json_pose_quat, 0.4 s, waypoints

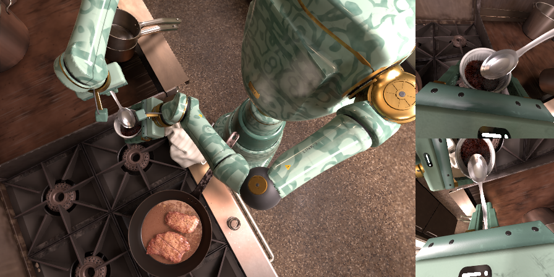R 532 -151 1266, -2 -26 -96, 100 -9 0, 10. L 542 -82 1151, 76 -36 -54, -42 -91 1, 88. Camera 451 241 1907, -13 -22 -97, -87 48 1
{"right": {"position": [0.532, -0.151, 1.266], "rotation": [0.091, 0.730, 0.670, -0.097], "gripper": 0.010}, "left": {"position": [0.542, -0.082, 1.151], "rotation": [0.109, 0.857, -0.188, 0.467], "gripper": 0.088}}

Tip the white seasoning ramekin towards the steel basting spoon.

{"right": {"position": [0.532, -0.138, 1.251], "rotation": [0.113, 0.726, 0.667, -0.122], "gripper": 0.000}, "left": {"position": [0.542, -0.082, 1.152], "gripper": 0.076}}
